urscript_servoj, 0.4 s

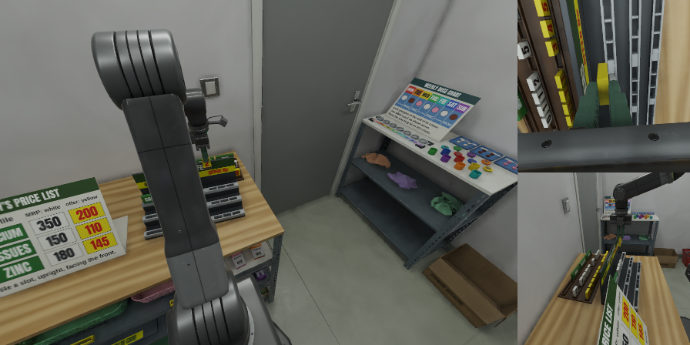R joints 4 35 76 0 69 -87, 576 -106 246, 0 0 -100, -99 13 0, 11. Torso joints 540. Base. Camera -92 -34 733, 69 -31 -66, -41 -91 0
servoj([0.0784, 0.6091, 1.3282, -0.0011, 1.2080, -1.5181])
rq_move(230)
set_torso([0.540])
set_base([0.000, 0.000, 0.0000])

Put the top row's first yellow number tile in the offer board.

servoj([0.0851, 0.6919, 1.4636, 0.0012, 0.9849, -1.5282])
rq_move(255)
set_base([0.000, 0.000, -0.0002])
